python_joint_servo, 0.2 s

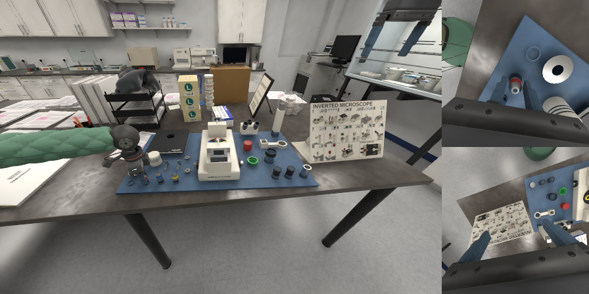R joints -14 128 27 93 127 -95 19, 678 -527 1377, 0 0 -100, 0 100 0, 110. L joints 101 68 -109 130 87 -80 -8, 579 314 930, 0 0 -100, 94 35 0, 34. Torso joints 641. Base. Head -1 36. Camera 147 -3 1414, 80 -2 -60, -3 -100 0
right.servo_j([-0.252, 2.238, 0.475, 1.616, 2.222, -1.665, 0.325])
right.gripper.move(0.110)
left.servo_j([1.766, 1.184, -1.902, 2.270, 1.525, -1.404, -0.141])
left.gripper.move(0.034)
torso.move(0.641)
base.move(0.000, 0.000, 0.000)
head.move(-0.025, 0.635)

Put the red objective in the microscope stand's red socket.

left.servo_j([1.765, 1.183, -1.902, 2.269, 1.525, -1.404, -0.140])
left.gripper.move(0.000)
